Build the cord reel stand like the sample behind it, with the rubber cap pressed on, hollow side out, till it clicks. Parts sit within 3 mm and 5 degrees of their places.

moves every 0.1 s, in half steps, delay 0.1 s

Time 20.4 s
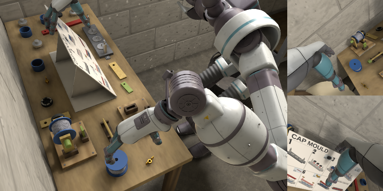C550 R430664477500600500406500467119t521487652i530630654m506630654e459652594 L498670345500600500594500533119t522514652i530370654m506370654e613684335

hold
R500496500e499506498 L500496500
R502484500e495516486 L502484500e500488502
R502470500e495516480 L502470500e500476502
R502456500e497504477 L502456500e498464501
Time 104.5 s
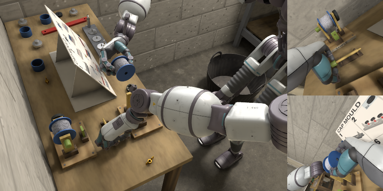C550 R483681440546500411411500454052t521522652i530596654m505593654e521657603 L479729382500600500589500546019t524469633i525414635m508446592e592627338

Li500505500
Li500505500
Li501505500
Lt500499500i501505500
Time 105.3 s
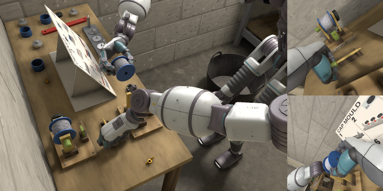C550 R483681440546500411411500454052t520522652i530596654m505593654e521657603 L479729382500600500589500546007t524463633i526425636m508446592e592627338

Lt501490495i502510494m501500496
Lt502484493i503516492
Lm500500496
Lt502485494i503516493m500500496
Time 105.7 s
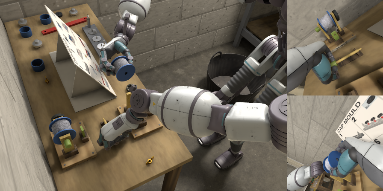C550 R483681440546500411411500454052t520522652i530596654m505593654e521657603 L479729382500600500589500546005t524461632i527426634m509446589e592627338

Lm500500496
Lt502485494m500500496
Lm500500496
L501498502
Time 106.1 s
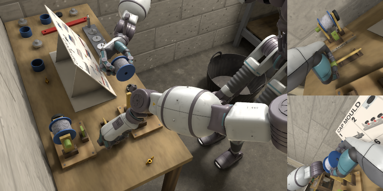C550 R483681440546500411411500454052t520522652i530596654m505593654e521657603 L478729382500600500589500546004t524461632i527426635m509446584e592627338

L501494502m500500496
L500486500
L500478500
R504492493 L508466494i503516491m500498499e510472494
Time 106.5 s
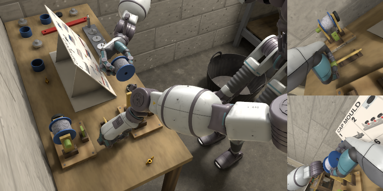C550 R483681440546500411411500454052t520522652i530596654m505593654e521657603 L479727382500600500589500546004t524461632i527426635m509446580e593626338

R508482483t503527495 L517458488
R520470462 L542458471
R531464442 L569466455
R539478423 L592472442e595476449
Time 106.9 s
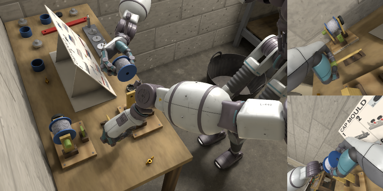C550 R485677435546500411411500454052t520522652i530596654m505593654e520658601 L484719378500600500589500546005t524461632i527426635m509444579e597621335

R543500418 L603472443e609474449
R539530425 L610472453e610480455
R529544439 L611468465e617482459
R522550460 L615470491e607488468
